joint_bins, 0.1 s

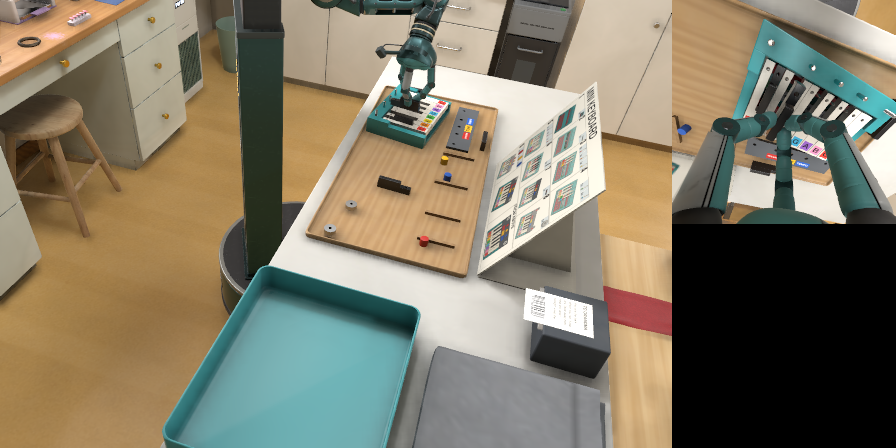R joints 13 -11 106 -40 -109 -72, 266 -118 879, 2 -4 -100, 63 78 -2, 8, tips 0 -18 152, 8 5 150, -9 5 149. Torso joints 827. Base. Camera -197 -1381 1575, 17 74 -65, 98 -17 7

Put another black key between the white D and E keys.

128 128 127 128 129 128 0 128 128 128 128 128 128 128 128 128 128 128 128 128
